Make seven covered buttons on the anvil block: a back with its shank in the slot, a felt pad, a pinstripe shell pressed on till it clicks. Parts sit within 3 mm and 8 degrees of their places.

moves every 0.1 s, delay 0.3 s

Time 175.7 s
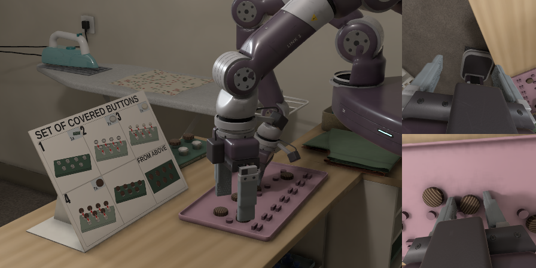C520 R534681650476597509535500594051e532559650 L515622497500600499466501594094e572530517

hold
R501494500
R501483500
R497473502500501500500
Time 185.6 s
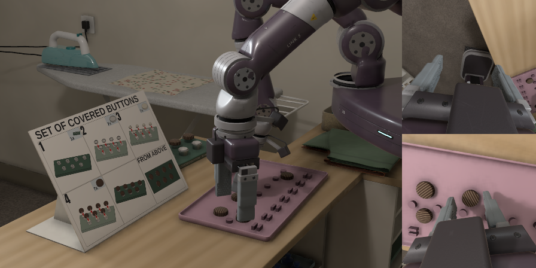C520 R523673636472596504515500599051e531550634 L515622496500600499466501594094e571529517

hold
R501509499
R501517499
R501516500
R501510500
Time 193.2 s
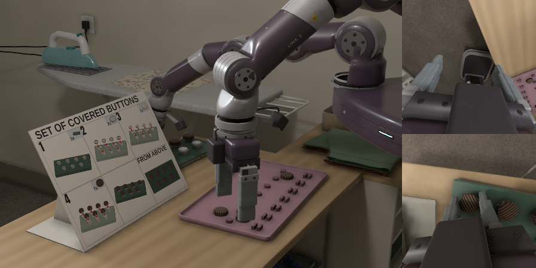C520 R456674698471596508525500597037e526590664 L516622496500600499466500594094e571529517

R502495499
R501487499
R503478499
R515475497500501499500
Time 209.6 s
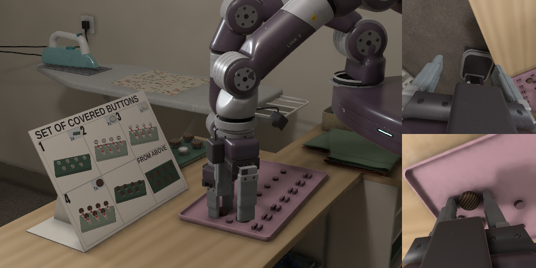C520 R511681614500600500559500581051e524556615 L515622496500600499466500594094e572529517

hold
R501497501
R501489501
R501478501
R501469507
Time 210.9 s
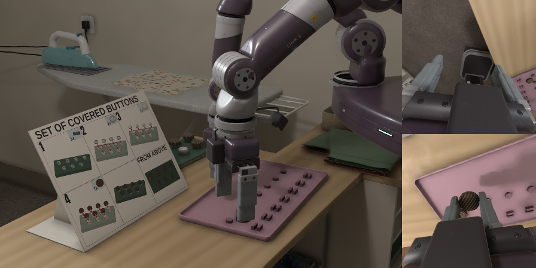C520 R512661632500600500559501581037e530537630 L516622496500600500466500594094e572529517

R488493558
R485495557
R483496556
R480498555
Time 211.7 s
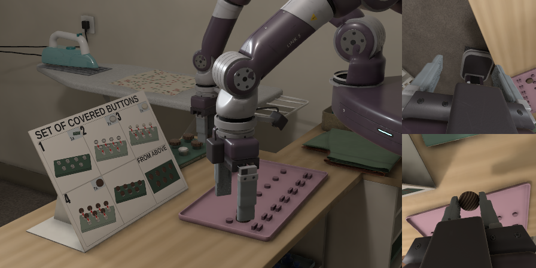C520 R503654679500600499559500581037e535539660 L515622497500600499466501594094e571529517

R475508540
R479511530
R485514521
R493514511
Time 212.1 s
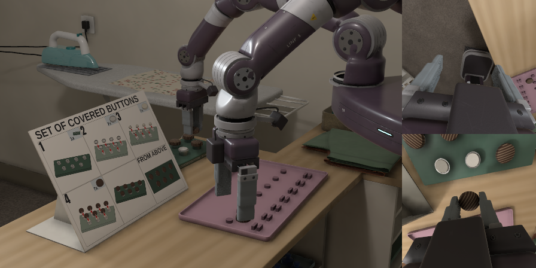C520 R492655700501600499559500581037e533553670 L515622497500600499466501594094e571529517

R499512504500500501500
R501508500
R501504499
hold
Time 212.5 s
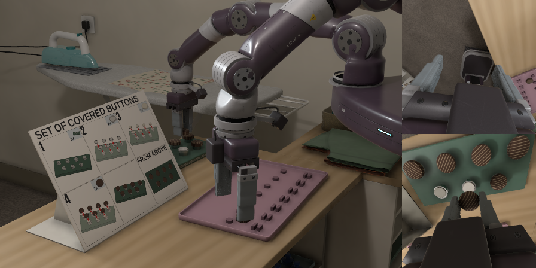C520 R485661710501600500559500581037e532568674 L515622497500600499466501594094e572529517

hold
hold
hold
hold
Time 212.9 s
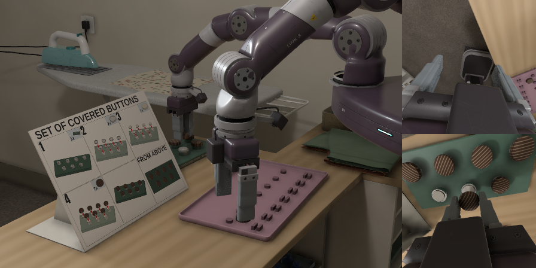C520 R485663710500600500559500581037e532571674 L515622497500600499466501594094e572529517

R502498499
R502498498
hold
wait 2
R501506500
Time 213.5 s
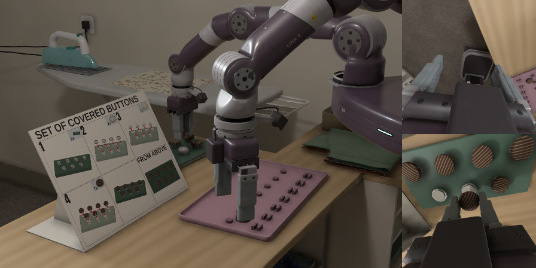C520 R485663710500600500559500581037e532571674 L515622497500600499466501594094e571529517

R501513500
R502517499
R502516499
R502512499
R501508500
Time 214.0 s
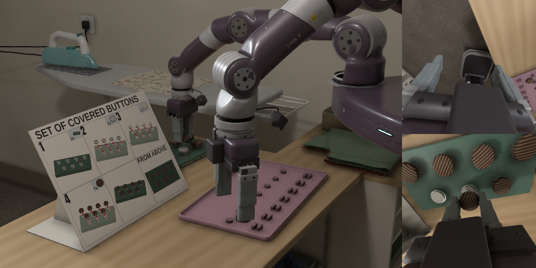C520 R485666710500600499559500581037e532574674 L515622497500600499466501594094e571529517

R501506499
R501505499
R501503499
R501502499
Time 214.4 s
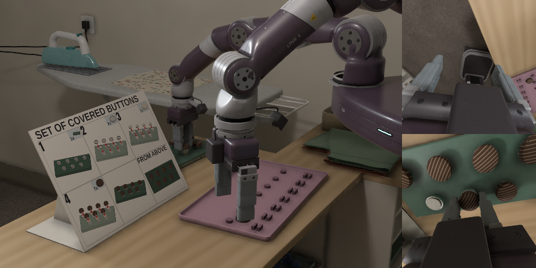C520 R485672710500600499559500581037e532579674 L515622497500600499466501594094e572529517

hold
hold
R502502500
R502503500
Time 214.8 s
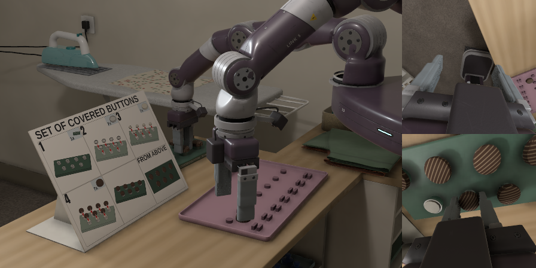C520 R485674710500600500559500581037e532582674 L515622497500600499466501594094e571529517

R502505500
R502506499
R502506499
hold
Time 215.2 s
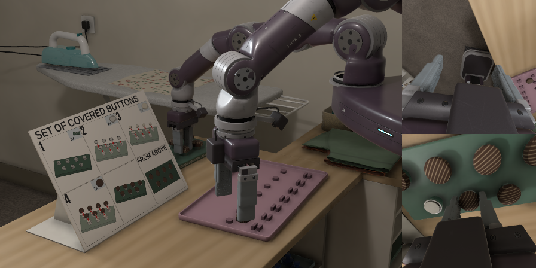C520 R485674710500600499559501581037e532583674 L516622496500600499466500594094e571529517

hold
R502503499
R502500499500500499514
R502499499
hold
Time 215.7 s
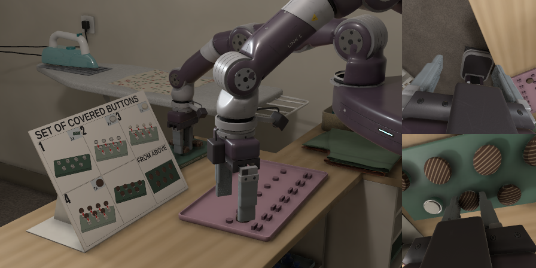C520 R485675710500600500559501581037e532583674 L516622496500600500466500594094e571529517

hold
R502496499
R501487500
R502478499
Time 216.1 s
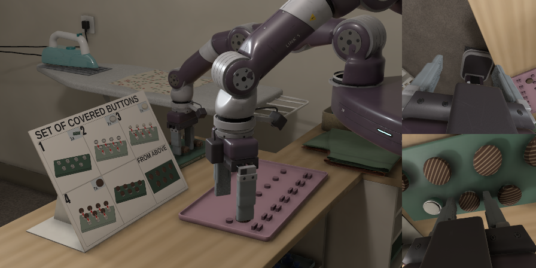C520 R485675710501600499559500581051e532583674 L515622497500600499466501594094e571529517

R510475489
R520478477500499500500
R528482466500498500500
R533486459500498500500
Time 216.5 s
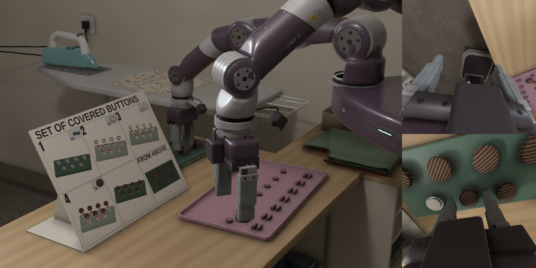C520 R485670710500600500559500581051e532578674 L515622497500600499466501594094e571529517

R534490455499498500500
R533492453499497499500
R532494452
R530496450499498499500
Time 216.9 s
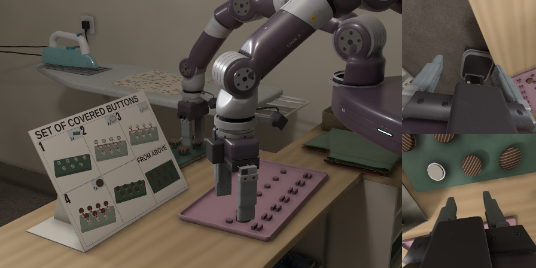C520 R495663697499600501558500582051e533556670 L515622496500600499466501594094e571529517

R528497449499498500500
R527498449499497500500
R525498448
R523500447499498499500
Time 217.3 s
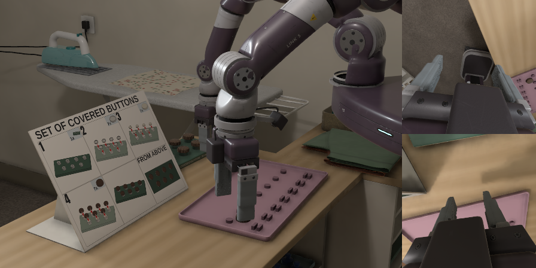C520 R507661677500600500555500584051e535543661 L515622497500600499466501594094e571529517

R520501446500498499500
R518502445500498500500
R516503445499498500500
R515504445499497500500
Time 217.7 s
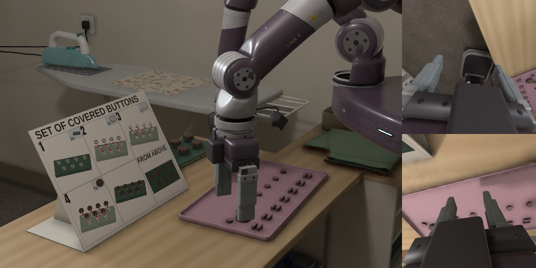C520 R517661655500600500552500585051e534538648 L515622497500600499466501594094e571529517

R514506445
R511507446500498499500
R507508450500498499500
R503510455499498500500
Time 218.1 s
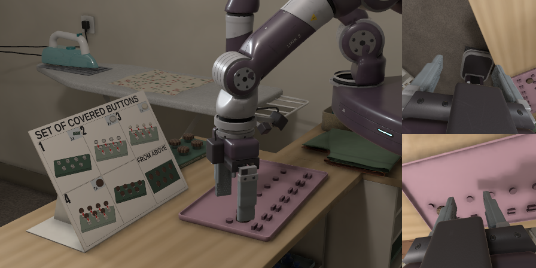C520 R523663632499600500550500587051e532537631 L515622496500600499466501594094e571529517

R501513466499498500500
R501514476499498500500
R499514487
R499512495
